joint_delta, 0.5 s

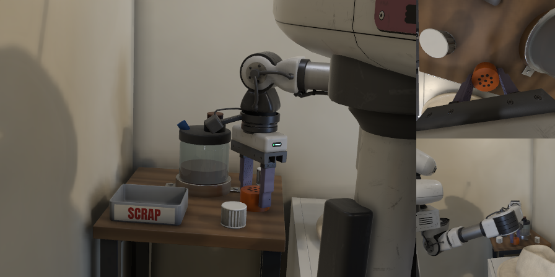R joints 56 109 -85 104 -70 90 -51, 722 -14 872, 0 1 -100, 99 17 0, 53. Torso joints 485. Base. Camera -268 428 1221, 92 -32 -22, -32 -95 4

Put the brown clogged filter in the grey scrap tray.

R501505506498506505499515 B500500500
